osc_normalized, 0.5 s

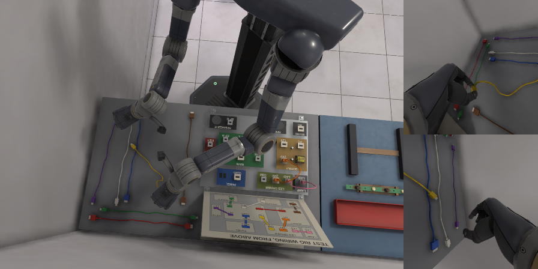R 534 -143 119, -5 -49 -87, 99 -14 2, 17, tips 15 25 124, 15 69 125, 7 44 74, -10 40 66, -22 39 59. L 625 185 123, 0 -4 -100, -100 3 0, 3, tips 16 -33 124, 16 -57 125, 7 -45 63, -10 -43 56, -22 -42 51. Base. Camera 553 308 1206, -17 -17 -97, -71 70 1

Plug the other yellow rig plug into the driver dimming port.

[0.315, 0.476, -0.295, -0.230, 0.058, 0.114, 0.64, 0.000, 0.000, 0.000, 0.000, 0.000, 0.000, 0.000, 0.000, 0.000, 0.000, 0.000, 0.000, 0.000, 0.000, 0.000, 0.001, 0.005, -0.002, 0.000, 0.000, 0.000, 1.00, 0.000, 0.000, 0.000, 0.000, 0.000, 0.000, 0.000, 0.000, 0.000, 0.000, 0.000, 0.000, 0.000, 0.000, 0.000, 0.000, 0.000, 0.000]
